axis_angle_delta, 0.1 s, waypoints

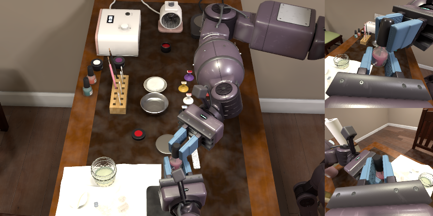R 763 162 269, 65 75 -14, 75 -66 2, 20. L 768 169 217, 19 -98 0, -98 -19 -2, 30. Camera 806 760 1047, 0 -68 -73, -100 -2 2

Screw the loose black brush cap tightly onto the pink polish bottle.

right position: 0.0 0.0 -0.6; gripper: 0.0
left position: 0.0 0.0 0.0; rotation: -0.31 -0.95 -0.04 0.4; gripper: 0.0
